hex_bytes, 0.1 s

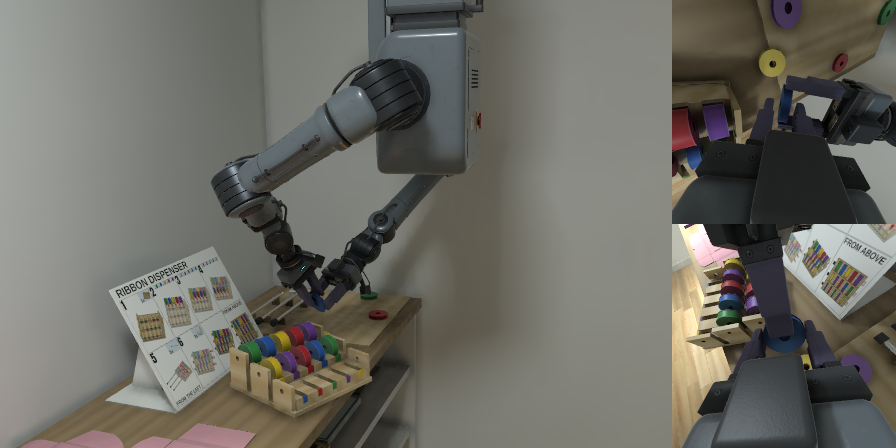R -57 543 1680, -62 52 -59, -69 0 72, 57. L -72 527 1666, 38 85 37, 61 -53 59, 30. Base. Camera 677, -1 20 98, 100 3 0

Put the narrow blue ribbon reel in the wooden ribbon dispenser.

800800800800800800802800800800800800800FFF800800800
